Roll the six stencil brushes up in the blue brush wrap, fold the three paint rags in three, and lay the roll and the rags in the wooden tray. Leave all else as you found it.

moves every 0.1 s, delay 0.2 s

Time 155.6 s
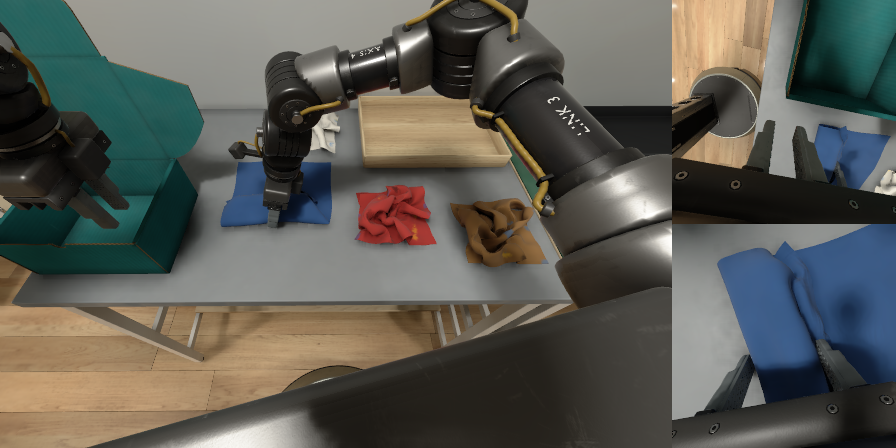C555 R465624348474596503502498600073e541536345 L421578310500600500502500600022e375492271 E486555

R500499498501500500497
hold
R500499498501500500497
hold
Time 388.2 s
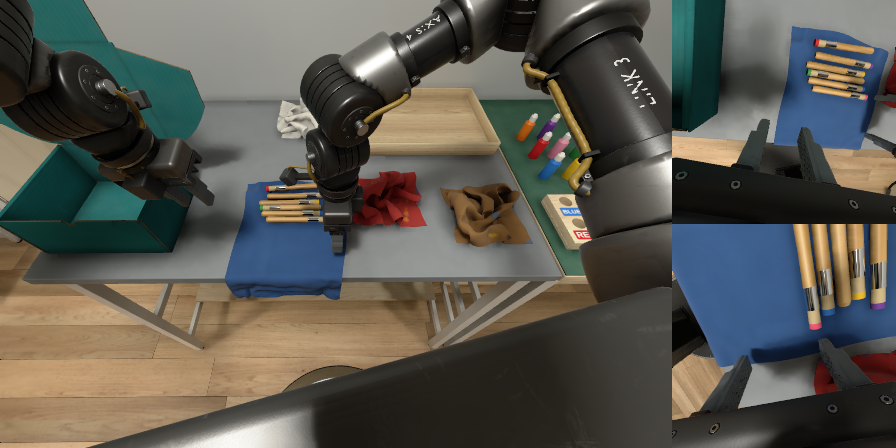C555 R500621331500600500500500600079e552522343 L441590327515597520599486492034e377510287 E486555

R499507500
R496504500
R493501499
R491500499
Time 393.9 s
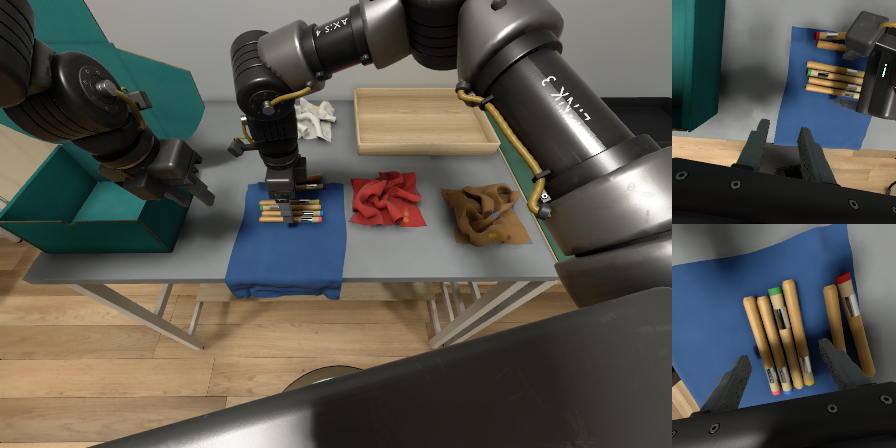C555 R474619347500600499500501600079e530524339 L441591327515597520599486492034e377510287 E486555

hold
hold
R500504501
R500507501
R500510501
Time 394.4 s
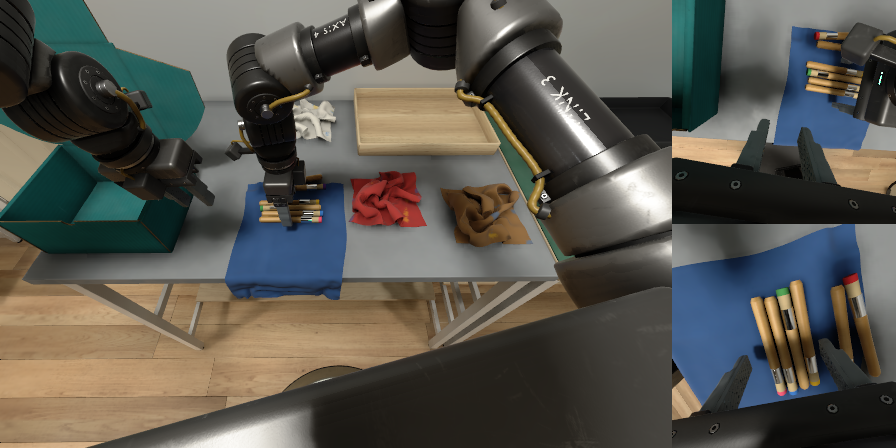C555 R474619346500600500499500600079e529524339 L441591327515597520599486492034e377510287 E486555

R500509502e497504500
R500509502e498503500
R499507502
R500506501
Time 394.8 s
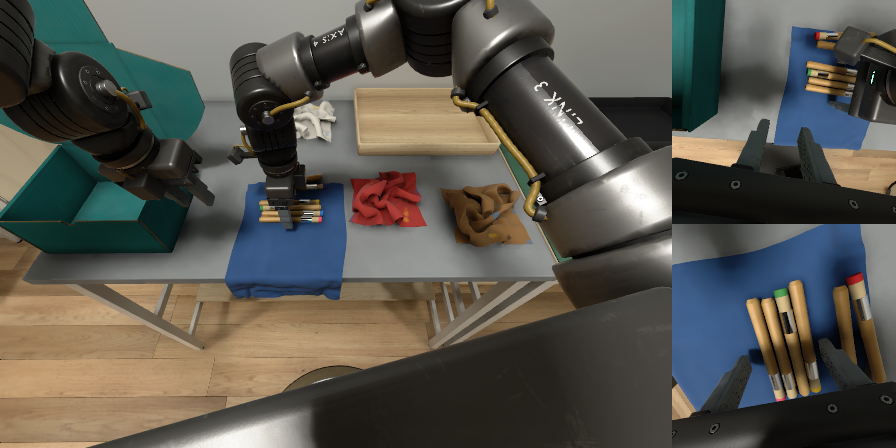C555 R474623347500600500499500600079e528526339 L441591327515597520599486492034e377510287 E486555

R500504501
hold
R500501500
hold
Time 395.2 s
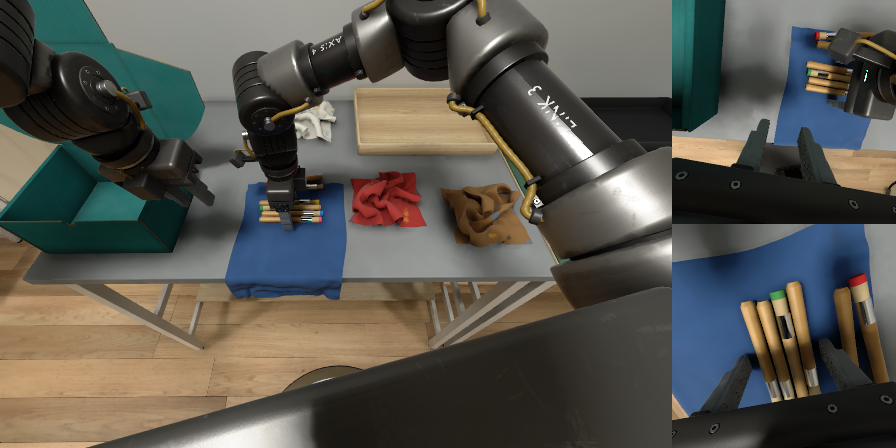C555 R474625348500600500500500600079e528527339 L441591327515597520599486492034e377510287 E486555

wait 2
R500500500500499500497
R500500500500499500496
hold
R500499500500500500497
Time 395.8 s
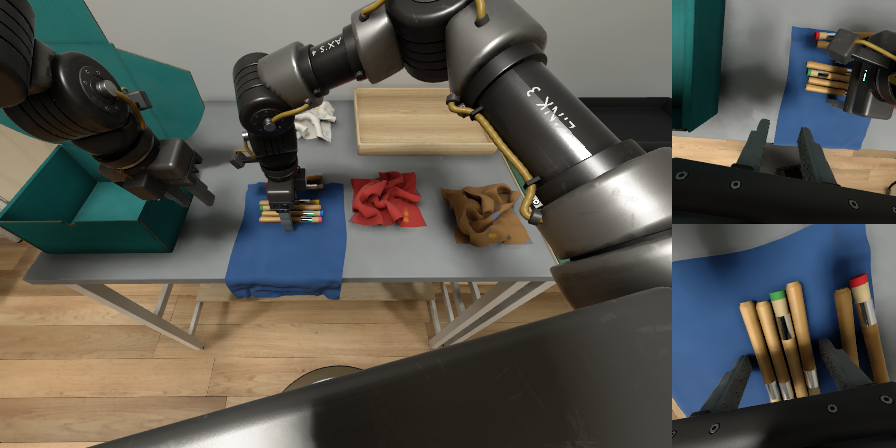C555 R474625348500600500499500600075e528528339 L441591327515597520599486492034e377510287 E486555

hold
R500500500500500500497
hold
R500500499500500500497
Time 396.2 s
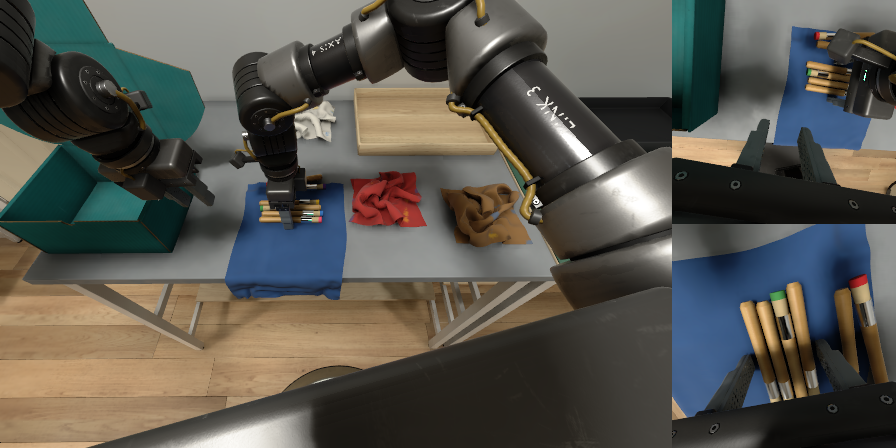C555 R474625348500600500499500600069e528527339 L441591327515597520599486492034e377510287 E486555

hold
R500500500500500500497
hold
R500500500500500500497
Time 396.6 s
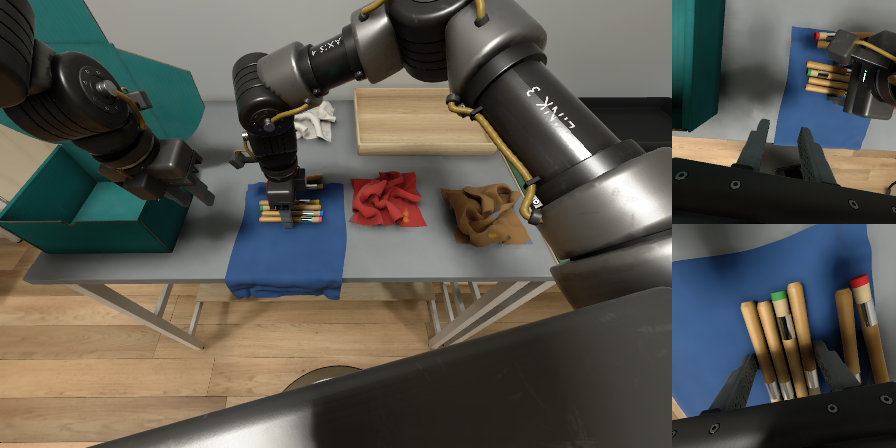C555 R474625348500600500499500600063e528527339 L441591327515597520599486492034e377510287 E486555

hold
R500499500500500500497
hold
R501500500500500500497
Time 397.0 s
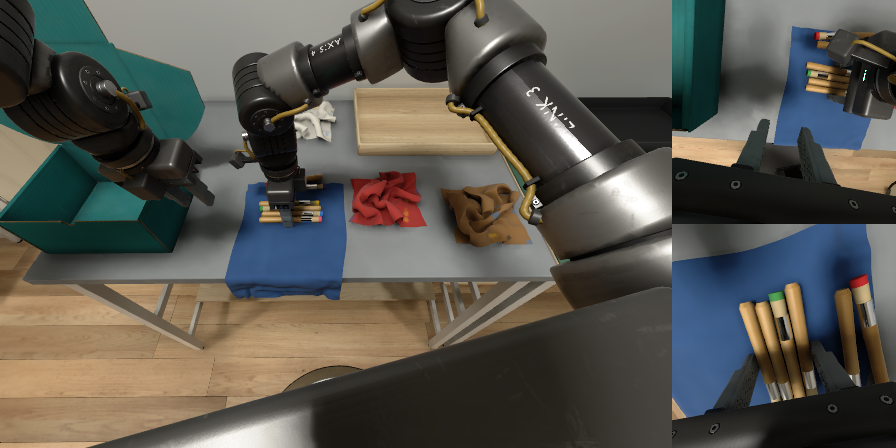C555 R474625348500600500499500600058e528527339 L441591327515597520599486492034e377510287 E486555

hold
hold
hold
hold
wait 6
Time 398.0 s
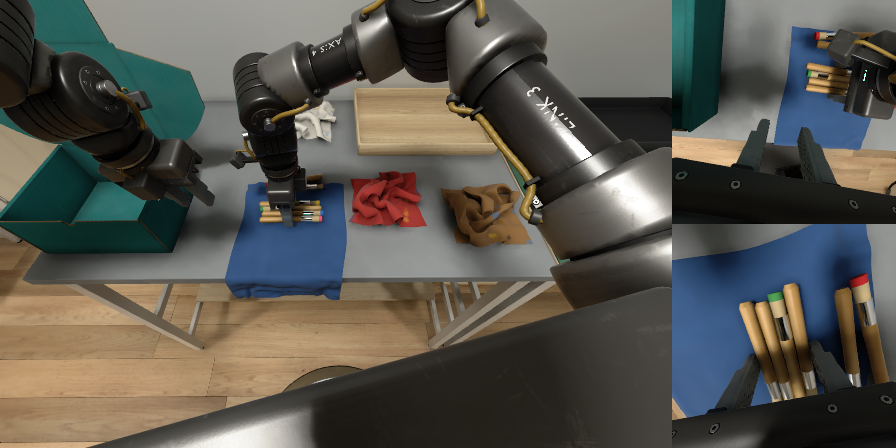C555 R474625348500600500499500600058e528528339 L441591327515597520599486492034e377510287 E486555

hold
hold
hold
hold
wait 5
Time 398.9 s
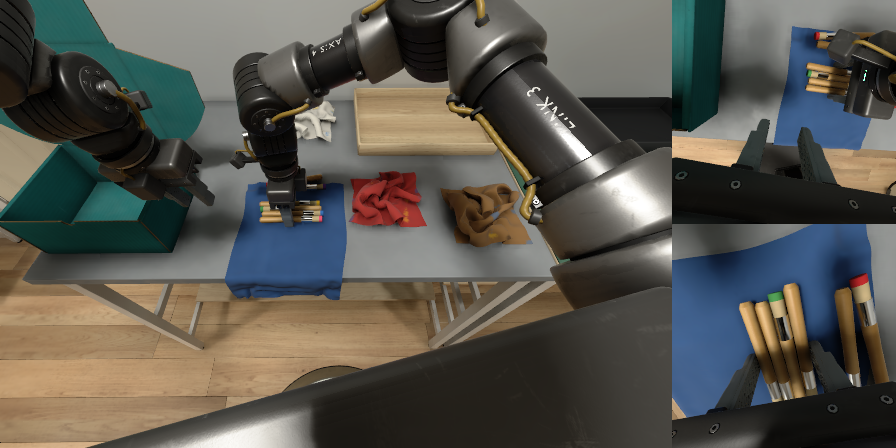C555 R474625348500600500499500600058e528528339 L441591327515597520599486492034e377510287 E486555

hold
hold
hold
hold
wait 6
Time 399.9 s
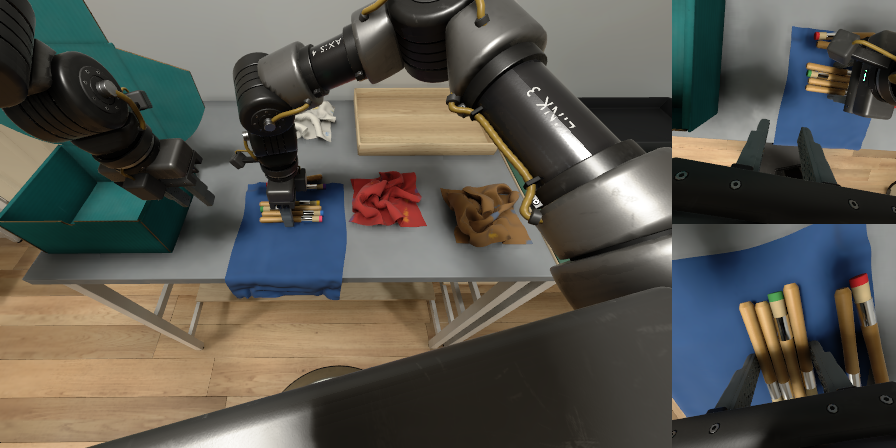C555 R474625348500600500499500600058e528528339 L441591327515597520599486492034e377510287 E486555

hold
hold
hold
hold
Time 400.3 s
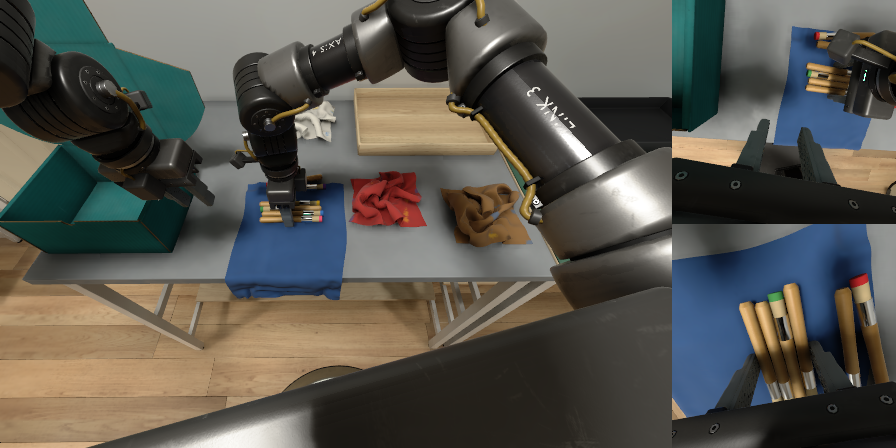C555 R474625348500600500499500600058e528528339 L441591327515597520599486492034e377510287 E486555

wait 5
R500497498
R500495497
R501496492
R502498488500501501500
R503499485
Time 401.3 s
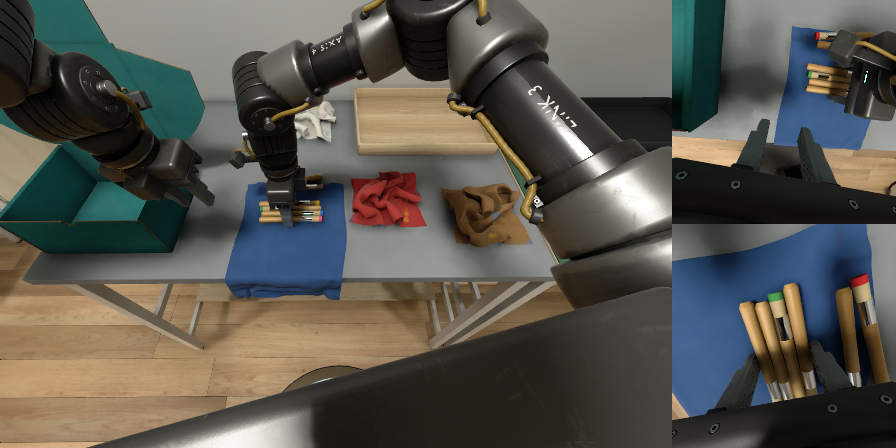C555 R474624347500600500499500600058e528527339 L441591327515597520599486492034e377510287 E486555

R504499484500501500500
R503500485
R502500486
R502500488
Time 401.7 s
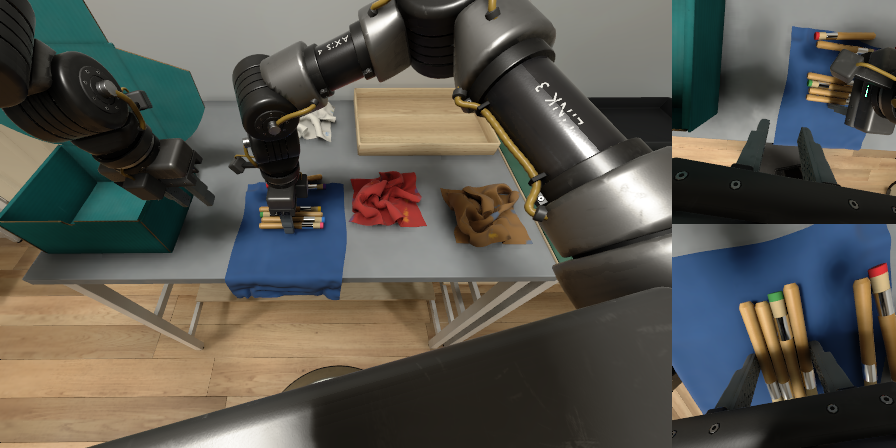C555 R475624341500600500500500600058e530526340 L441591327515597520599486492034e377510287 E486555

R502500489500501500500
R502500491
R501501493
R501503495
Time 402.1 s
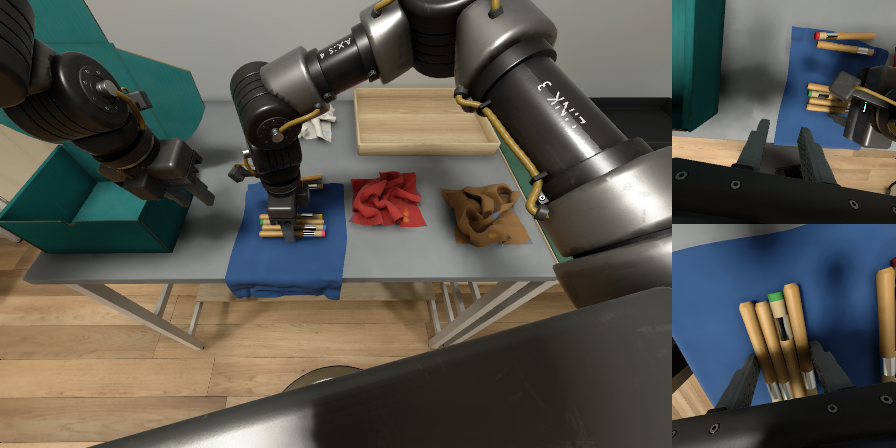C555 R476624336500600500501500600058e530526340 L441591327515597520599486492034e377510287 E486555

hold
R500502499
hold
hold
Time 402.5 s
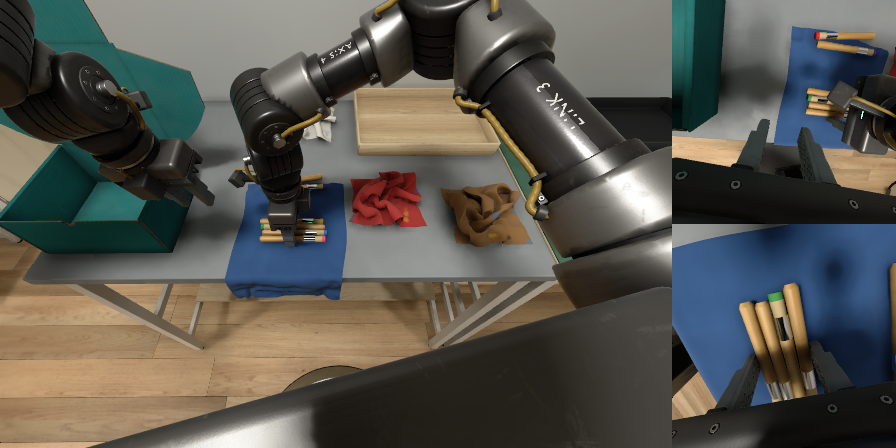C555 R476625335500600500501500600058e530527340 L441591327515597520599486492034e377510287 E486555

hold
R500500500500500500510
hold
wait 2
R500499500
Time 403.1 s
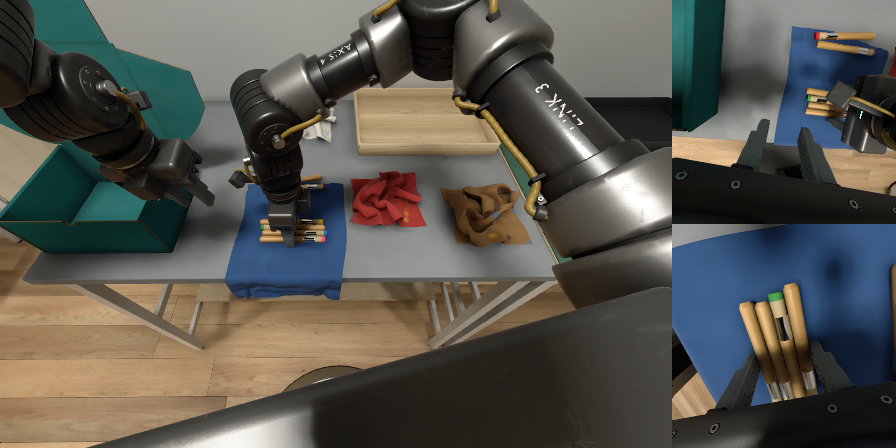C555 R476625335500600500501500600068e530527340 L441591327515597520599486492034e377510287 E486555

R500495500
R500490500
R500483503e502485497
R501480507500499500500
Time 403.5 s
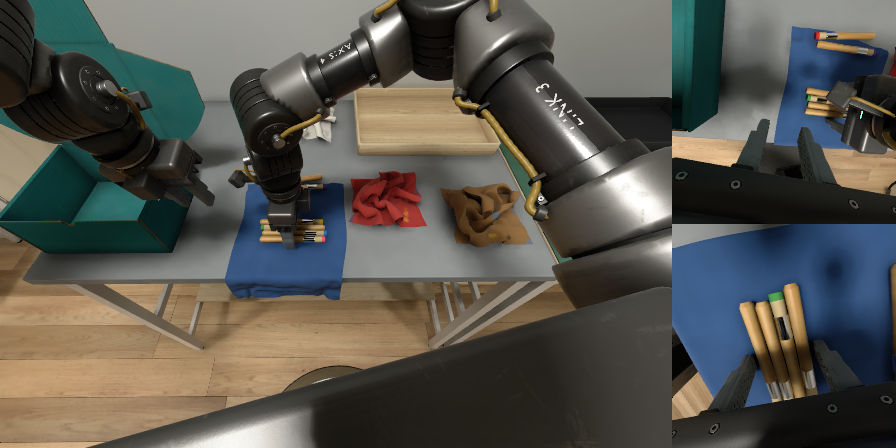C555 R476624334500600500501500600068e530526340 L441591327515597520599486492034e377510287 E486555

R501485507
R500493503
hold
R500500500
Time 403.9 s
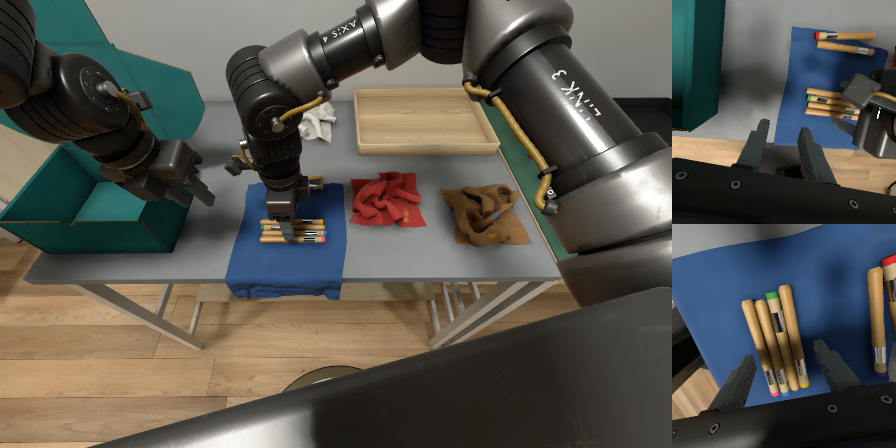C555 R476618337500600500500500600068e531522339 L441591327515597520599486492034e377510288 E486555

hold
R500498507500499500482
R500493521500498500500
R499490533500497500500
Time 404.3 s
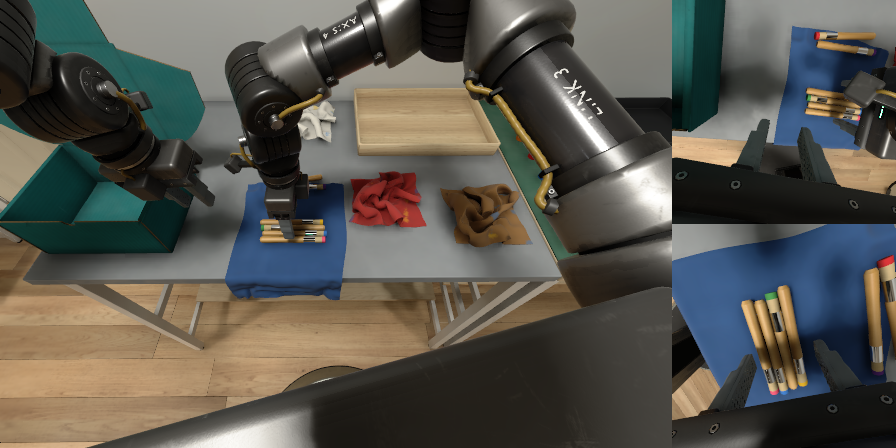C555 R476618337500600500499500600068e531521339 L441591327515597520599486492034e377510288 E486555

R499493538500497500500
R498497537500497500500
R498500534501497500500
R498500530501497500500
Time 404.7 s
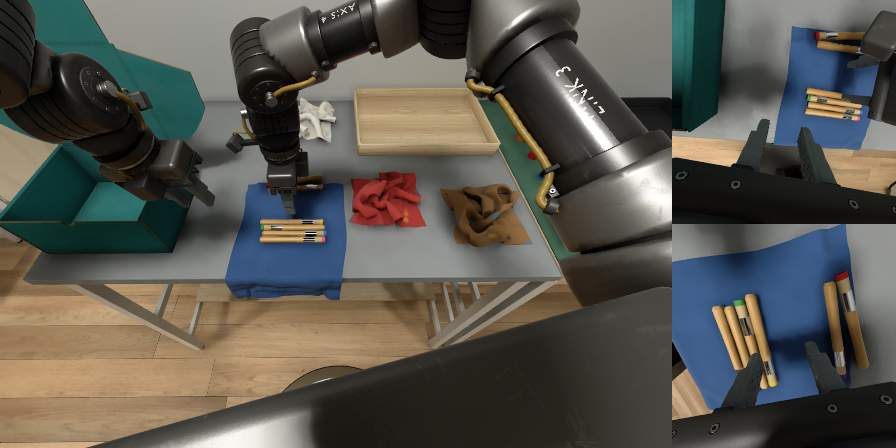C555 R475615351500600499495501600050e531521339 L441591327515597520599486492034e377510287 E486555

R499501526500497500500e491502497
R499503523500497500500
R499505519
R499507514
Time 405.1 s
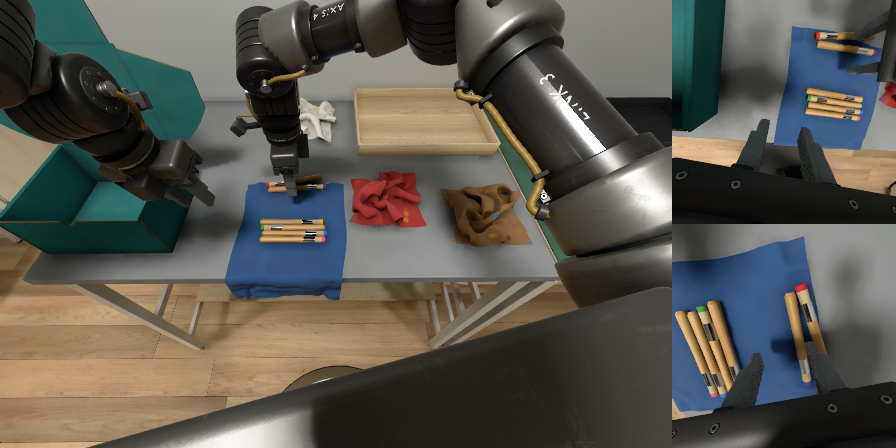C555 R475616362500600499491501600050e527522338 L441591327515597520599486492034e377510287 E486555

R500507510501499500500
R500505507
hold
hold
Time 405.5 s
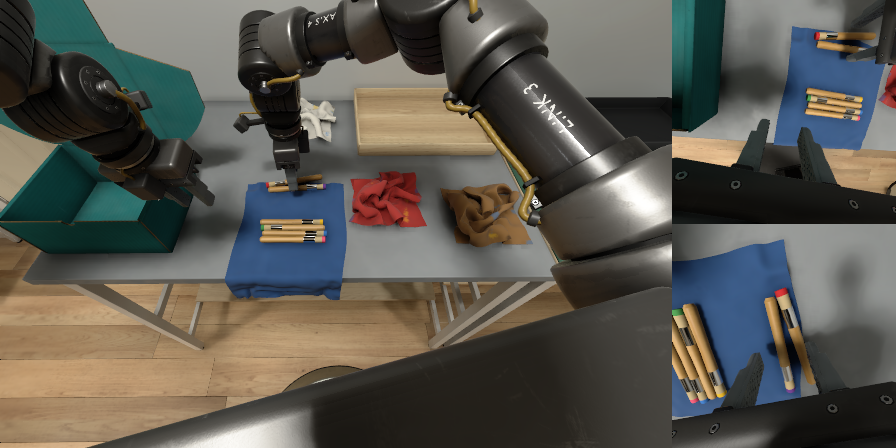C555 R475618367500600500490500599050e525525338 L441591327515597520599486492034e377510287 E486555

hold
R500504500
R500508501500499500500
R500511501
R500511502500499500500
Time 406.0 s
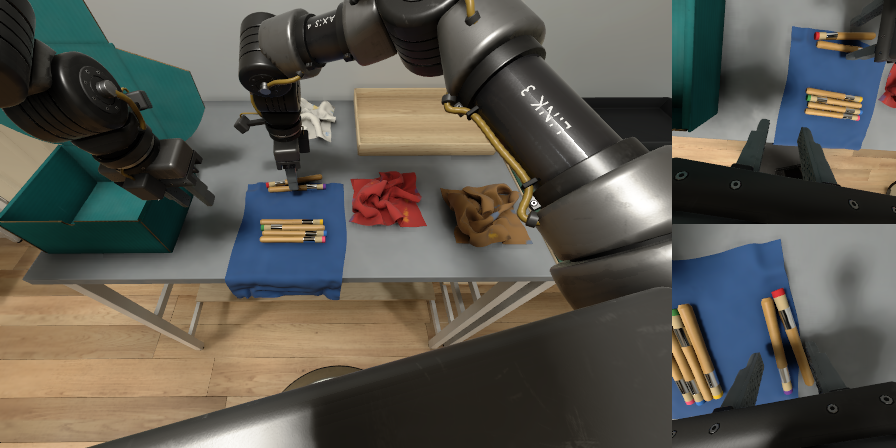C555 R475619367500600500490500599050e525526338 L441591327515597520599486492034e377510287 E486555

R500510501
R500508501500499500500
R500506501
R500505501
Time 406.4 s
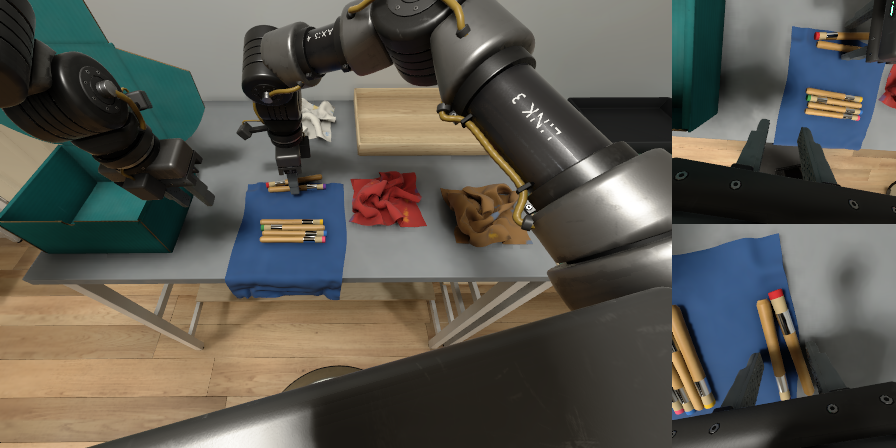C555 R475623368500600500488500599050e524529338 L441591327515597520599486492034e377510287 E486555

hold
hold
hold
R500500500500500500497
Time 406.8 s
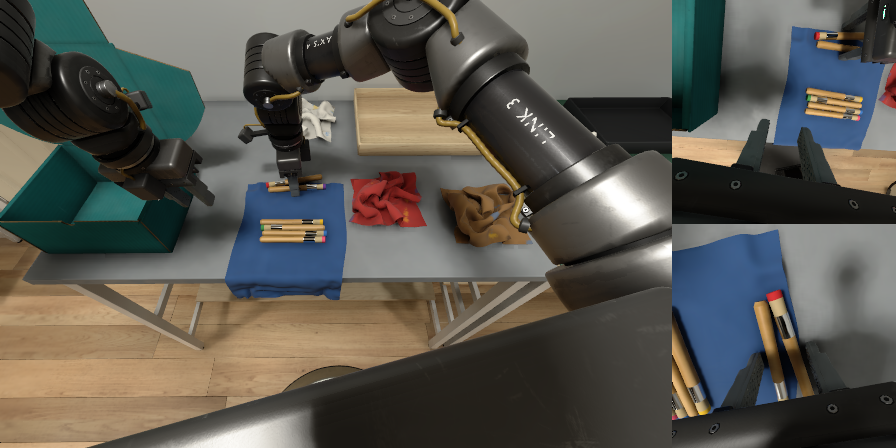C555 R475625368500600500488500599050e524530338 L441591327515597520599486492034e377510287 E486555

hold
hold
R501500500500500500497
hold
R500499500500500500497
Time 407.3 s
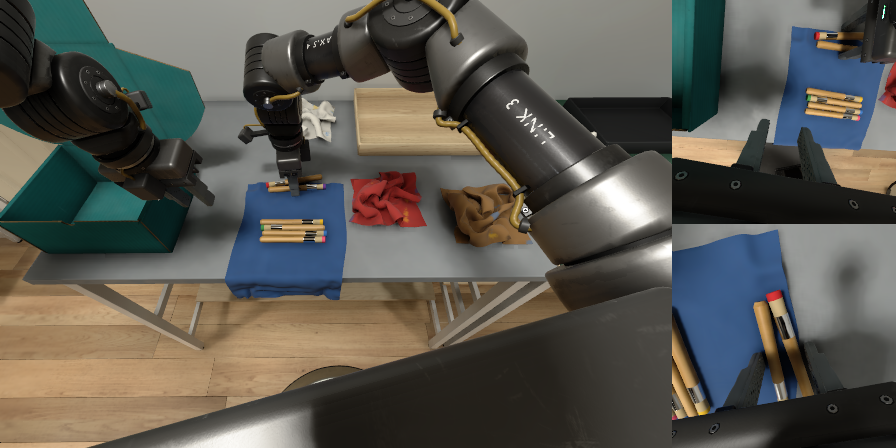C555 R475625368500600500488500599044e524530338 L441591327515597520599486492034e377510287 E486555

hold
R500500500500500500497
hold
R500500500500500500497
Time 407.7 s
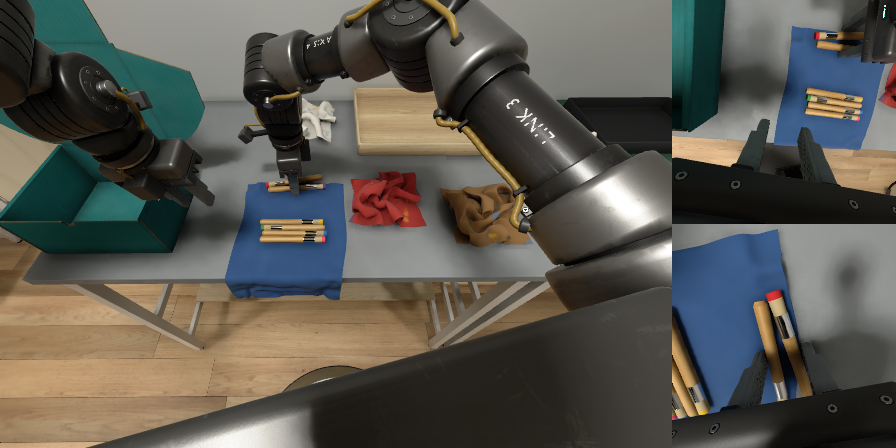C555 R475625368500600500488500599038e524530338 L441591327515597520599486492034e377510287 E486555

hold
R500499500500500500497
hold
R501500500500500500497
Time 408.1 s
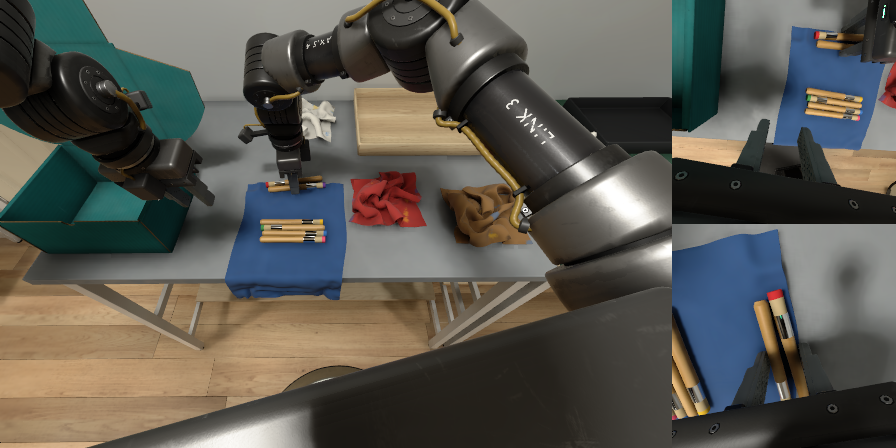C555 R475625368500600500488500599032e524530338 L441591327515597520599486492034e377510287 E486555

hold
R500500500500500500497
hold
hold
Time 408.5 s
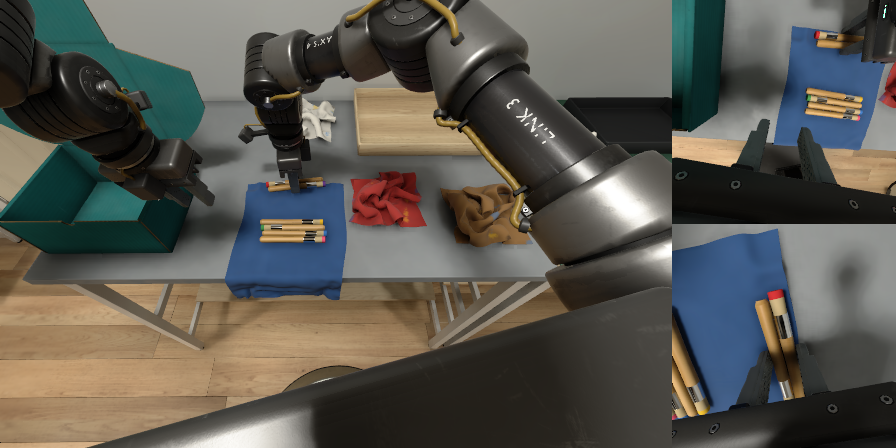C555 R475625368500600500488500599029e524530338 L441591327515597520599486492034e377510287 E486555

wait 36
R500500501
hold
R500500501
hold
R500500501
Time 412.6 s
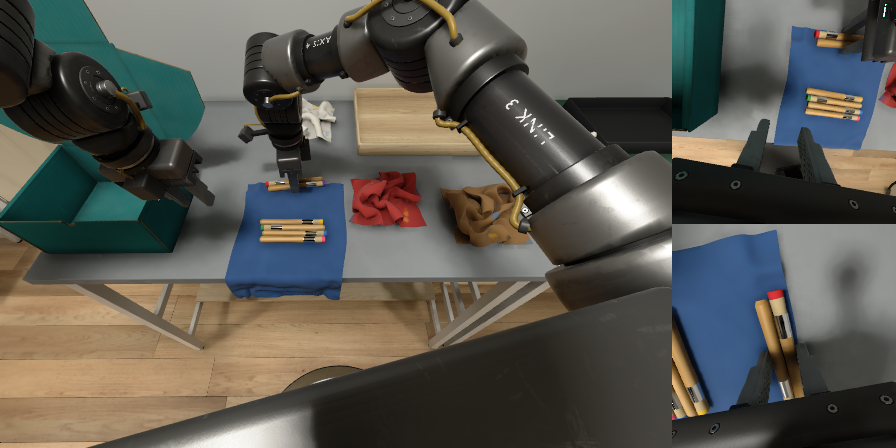C555 R475625369500600500488500599029e524530338 L441591327515597520599486492034e377510287 E486555

hold
hold
hold
R500500501
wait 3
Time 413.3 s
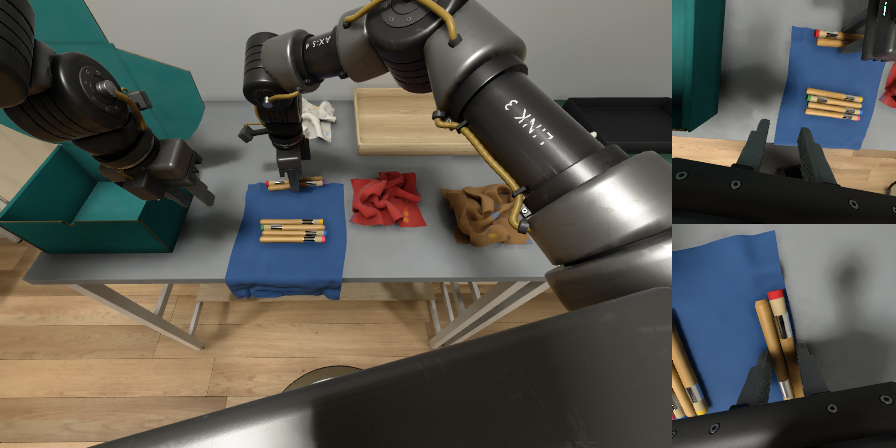C555 R475625369500600500488500599029e523531338 L441591327515597520599486492034e377510287 E486555

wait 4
R500497500
R500493499
R500488499500501500500
R501485497500502500500
R501485491500502500500
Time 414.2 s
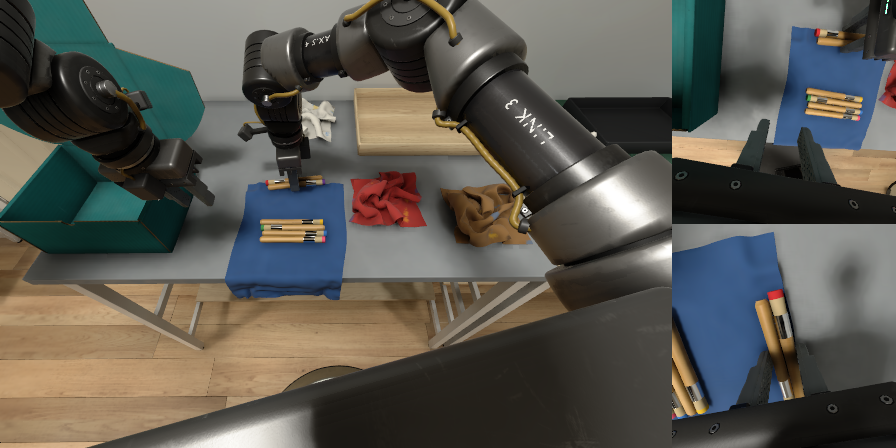C555 R475623369500600500488500599029e524529338 L441591327515597520599486492034e377510287 E486555

R500487484500502500500
R500490477500503500500
R501494473500503500500e511488501
R502497471500503500500
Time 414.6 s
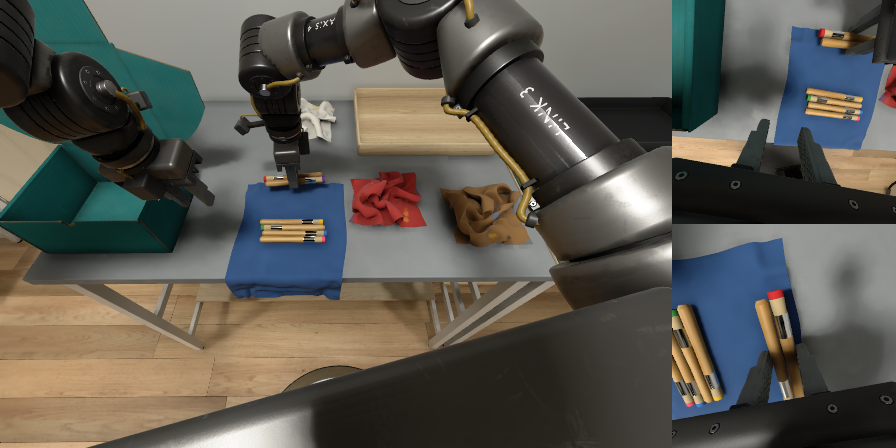C555 R475618365500600500491500600029e527525338 L441591327515597520599486492034e377510287 E486555

R502499471500503500500
R501500472499503500500
R501501474499502500500
R501501476499502500500
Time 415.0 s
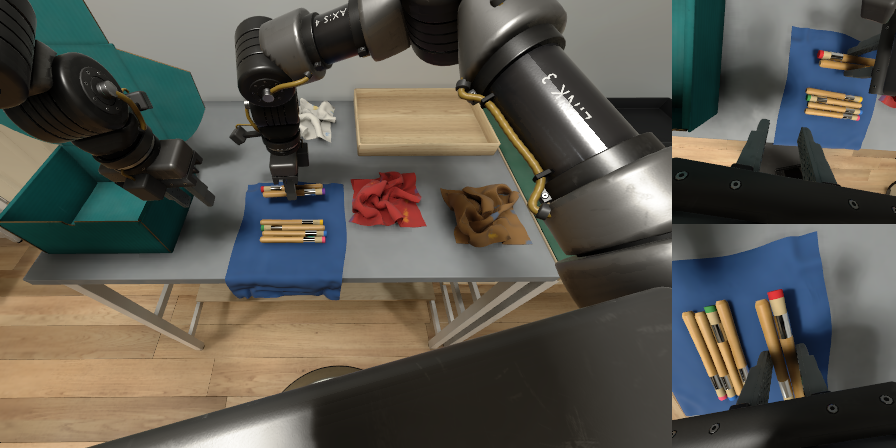C555 R475617353500600501495499600029e530522339 L441591327515597520599486492034e377510287 E486555

R502500477
R501500479500502500500
R501500480
R501500482500502500500
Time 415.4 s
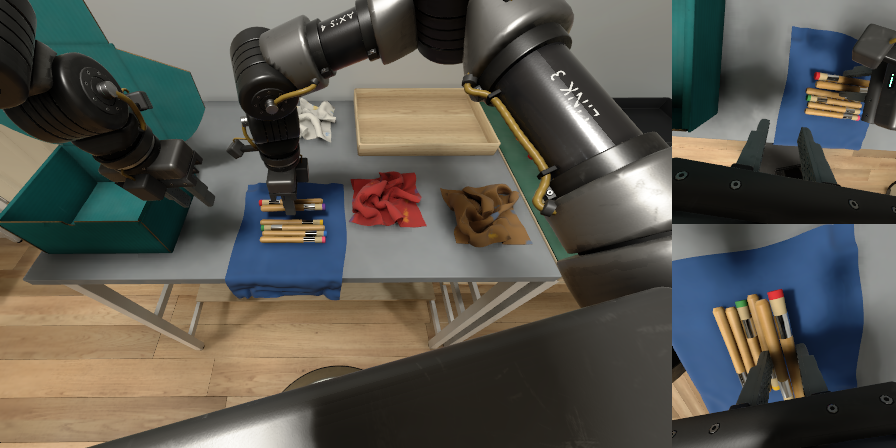C555 R476617344500600500498500600029e531522339 L441591327515597520599486492034e377510287 E486555

R501500483e498497498
R501501485
R500502487500501500500
R500505490
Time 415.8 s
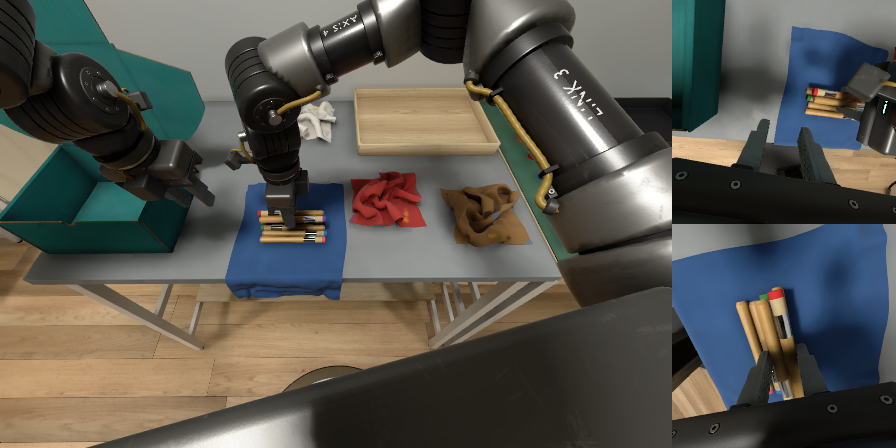C555 R476617337500600500500500600029e531521339 L441591327515597520599486492034e377510287 E486555

R500507493
R500508496
R500507498
R501505499
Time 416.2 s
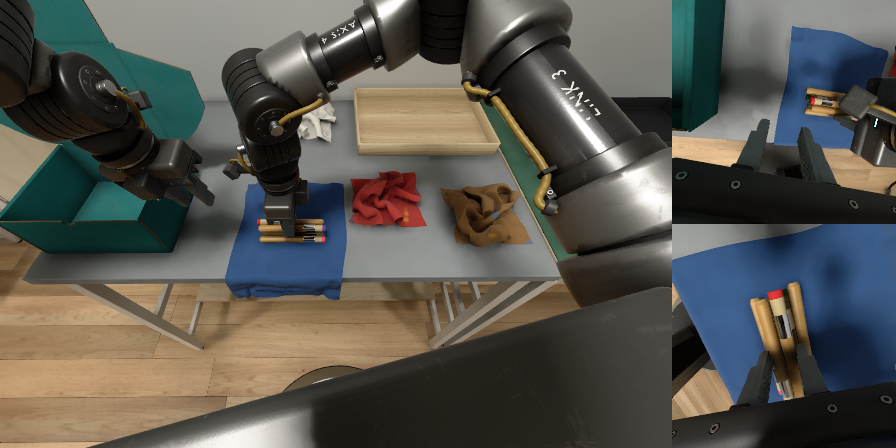C555 R476619333500600500501500600029e530523339 L441591327515597520599486492034e377510287 E486555

R501504500
hold
R500501500
hold
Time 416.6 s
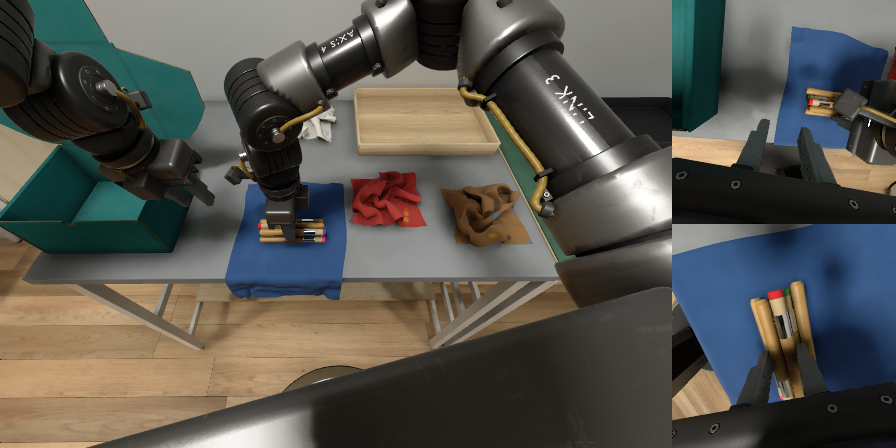C555 R476622333500600500501500600029e530524339 L441591327515597520599486492034e377510287 E486555

hold
hold
hold
R500500500500500500510
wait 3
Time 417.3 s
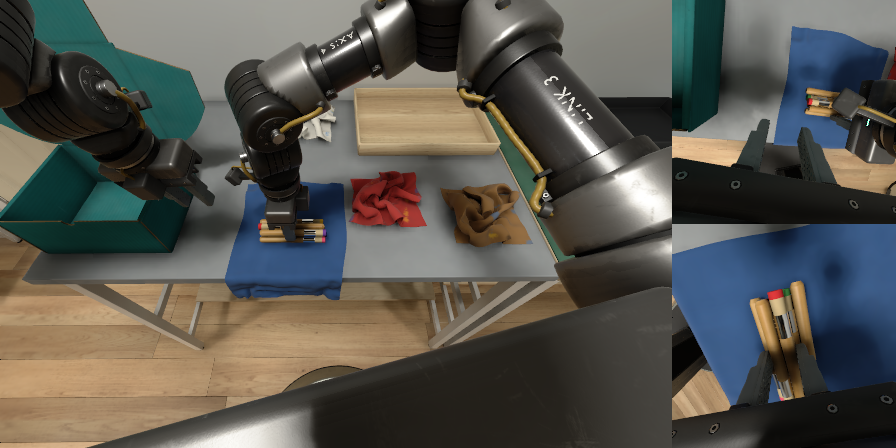C555 R476622333500600500501500600031e530524339 L441591327515597520599486492034e377510287 E486555

R500499500
R500494500 L500501500
R500488500 L500501501
R501480500500499500500 L500502502
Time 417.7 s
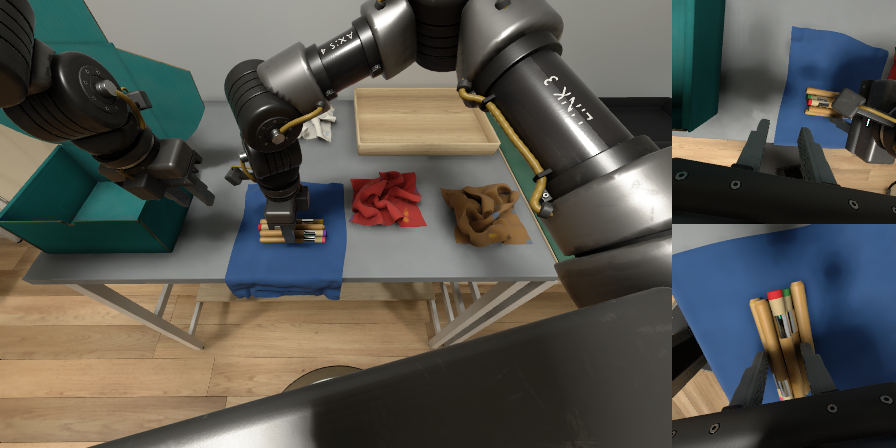C555 R476621333500600500501500600039e530524339 L441591327515597520599486492034e377510287 E486555

R502474502500498500500 L501503503
R505478506500493501500 L502506505500500501500
R509487510500488501500 L503508508500499502500
R508495509500489501500 L503507508500499502500
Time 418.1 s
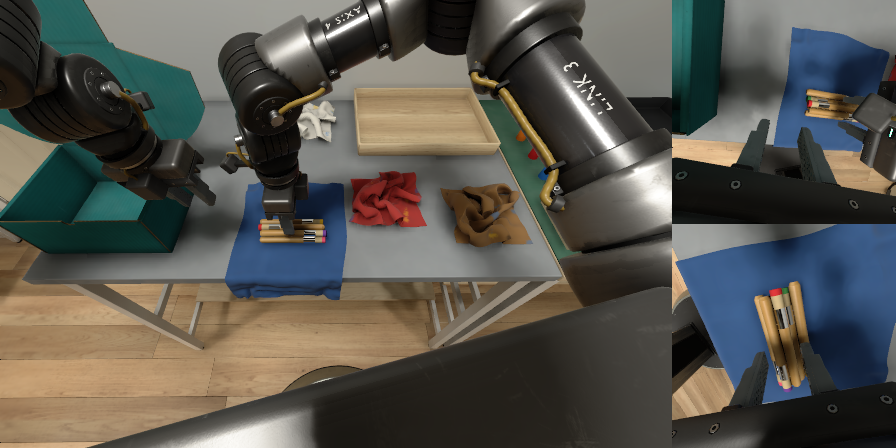C555 R477612334500600500497500600039e533518338 L441592329515597520599486492034e378511289 E486555

L502503504
hold
hold
hold
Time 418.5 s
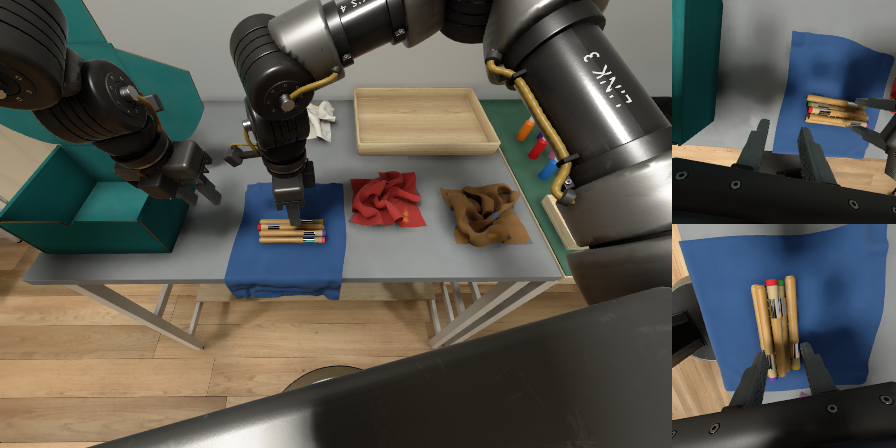C555 R479611336499600500487500599039e536517338 L442594330513597520599488493034e380511290 E486555

hold
hold
R501500501 L501500500
hold
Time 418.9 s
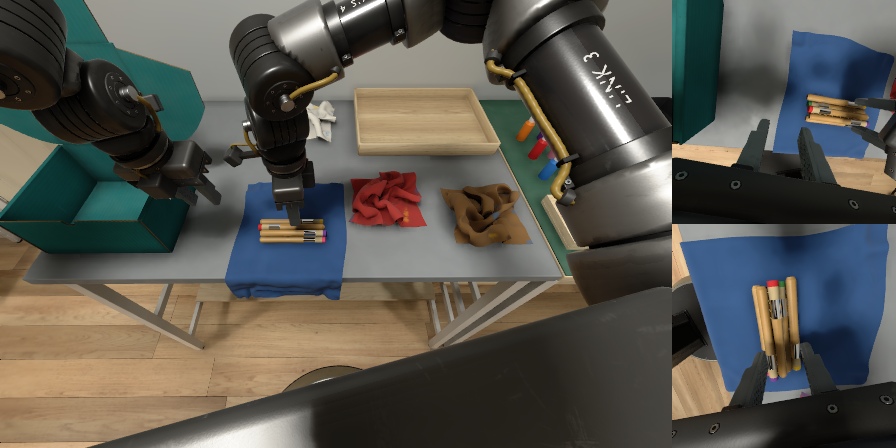C555 R479611336499600500487500599039e536517339 L442594330513597520599488493034e380511291 E486555

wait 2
R505498506500493500495e505494499 L502504505501500501500
R511497512501486501500e512491500 L504508510501499502500
R514496516501482502500 L506510512501499503500
R515497516501481502500 L506510512500498503500
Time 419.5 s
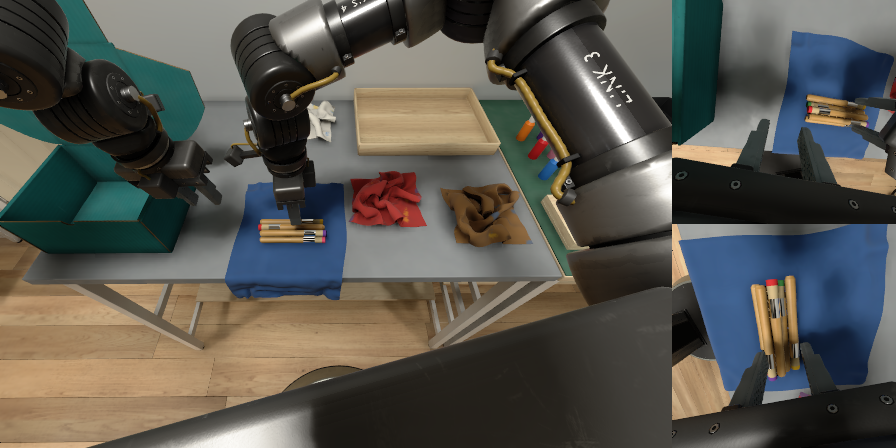C555 R480611338499600500481499598034e538515339 L443595332513597521599489493034e382512293 E486555

R514497516501481501500 L506510512501498503500
R513496515501481501500 L504510512501498503500
R513496515501482501500 L504510512
R513497515502482501500 L505510513501499502500
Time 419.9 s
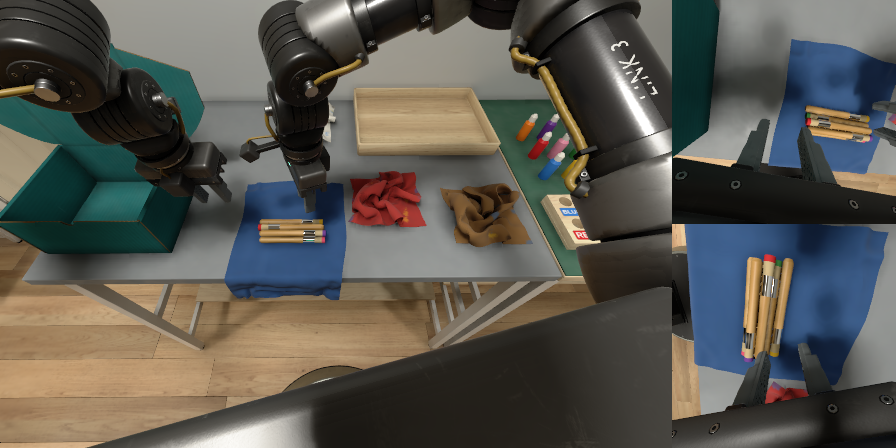C555 R485609344496600501456497590034e545513339 L445599337508597522600493496034e387514297 E486555

R511500515502482500500 L506510515501499502500
R508502514503481499500 L506509517500499502500
R506502513503481499500 L506509518500499502500
R506502513503481499500 L506509518500499502500
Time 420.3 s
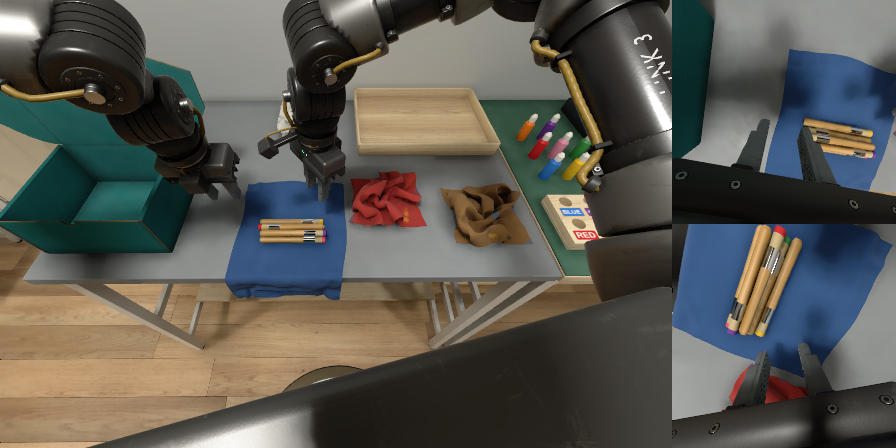C555 R490609350495600502435495576034e549512340 L447603342505597522600496497034e392517302 E486555

R507503513503482498500e500495498 L506509518500499502500
R507503513503482498500 L506509518500499502500
R507503512503482498500 L506509518
R507503512503482498500 L506509518501499502500
